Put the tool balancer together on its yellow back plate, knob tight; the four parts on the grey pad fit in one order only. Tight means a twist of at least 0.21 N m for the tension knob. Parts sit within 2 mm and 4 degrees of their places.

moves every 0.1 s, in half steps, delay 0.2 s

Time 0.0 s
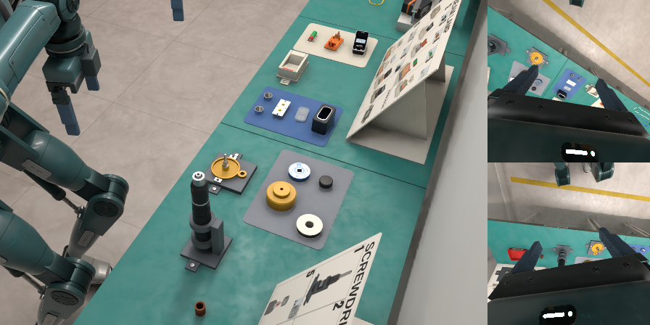C548 R430658428500600500509500600110e407614356 L470643493500600499510501600110e431601555

hold
B503499495
B512495483
B523489467
B534483451
B542479439
B545477434
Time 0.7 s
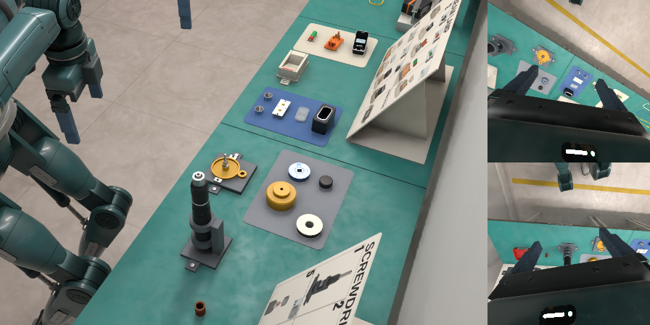C548 R433658419501600500516500599110e406614351 L477643482500600499516501599110e440601549

B547476431
B545476433
B540479440
B532484453
B522489466
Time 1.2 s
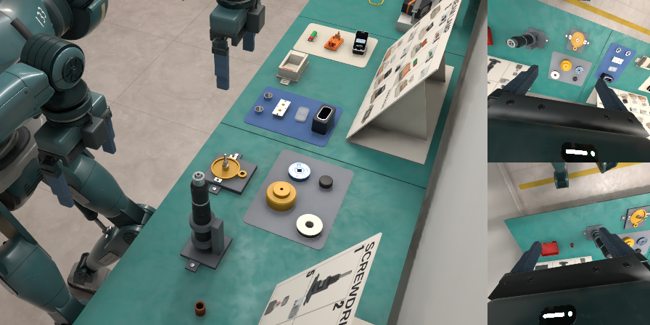C548 R440659385500600500539500592110e397614326 L499643434499600500540500592110e478601510

B511495483
hold
hold
hold
hold
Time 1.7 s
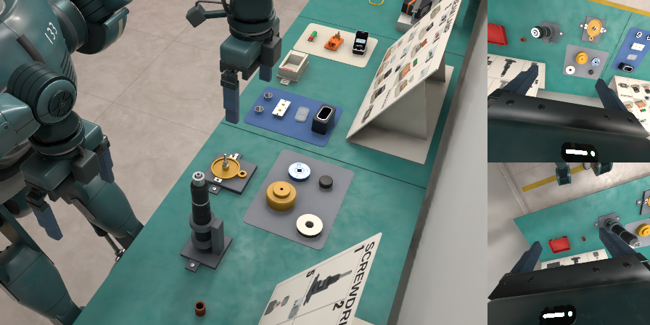C548 R440658373500600500547500588110e391614315 L503643418499600500547500588110e491601490

hold
hold
L508518500500500500460
L517540496500500500460
L528566494500498500462
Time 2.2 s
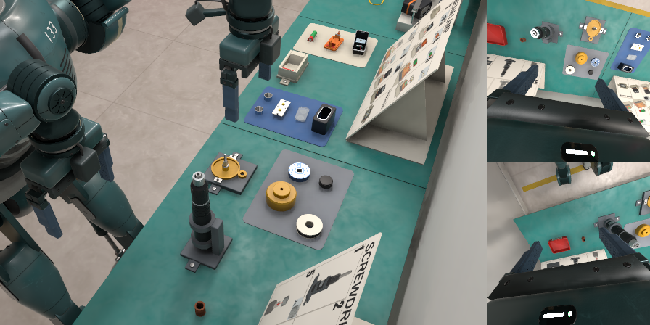C548 R440658374500600500547500588110e392614316 L503643418500600499547501588110e491601491

L537586492
L543598491
L545600489e517540485
L543600489500498500500
L543600489
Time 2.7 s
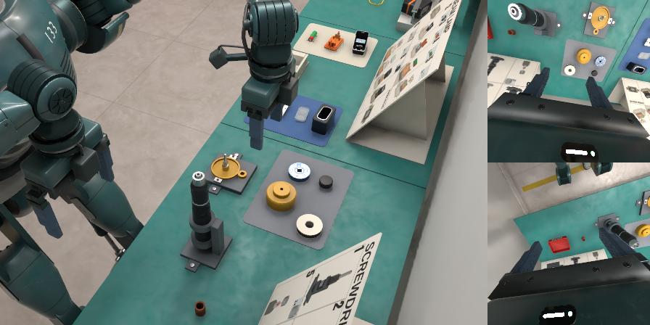C548 R440658374500600500547500588110e392614316 L512664416499600500546501589068e495610489

L543600489
L543600491500498498500
L543600491
L543600489
L543602489
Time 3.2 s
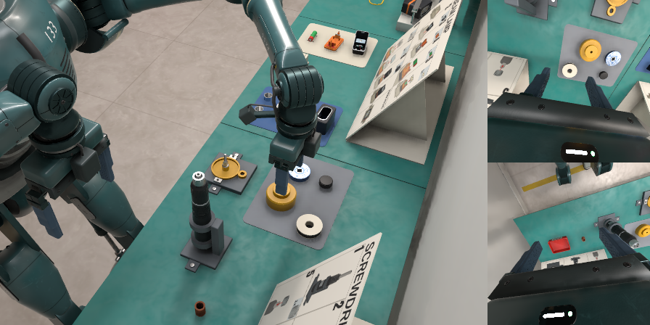C548 R440658374500600500547500588110e392614316 L523691413499600500545500590069e499623483

L541596489e498550463
L533580491498498498500
L522560493
L511536496
L504518499
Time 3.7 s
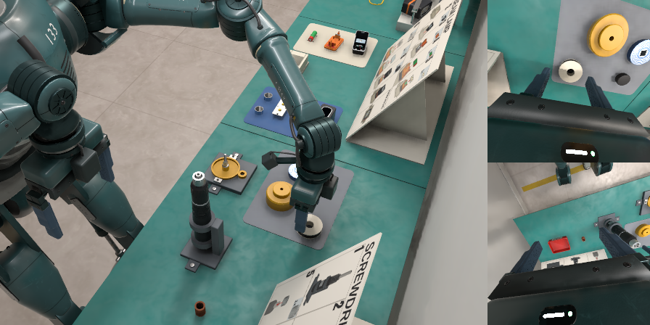C548 R440658373500600500547500588110e392615316 L534716411500600500543500590069e500638474

hold
hold
L500500500
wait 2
L501510504
L505520507
L505526507
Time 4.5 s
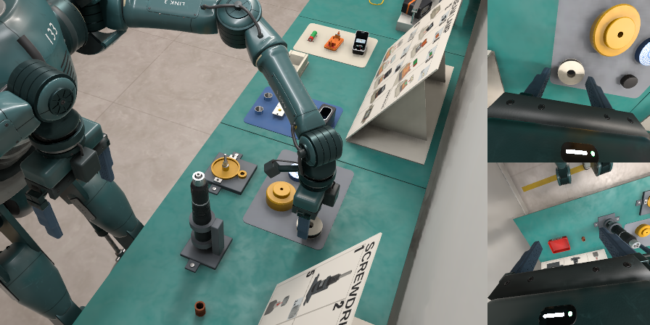C548 R440658374500600500547500588110e392615316 L535719410500600500543500590069e499641472

L502524502
L500514500
hold
hold
L498500500500500500460
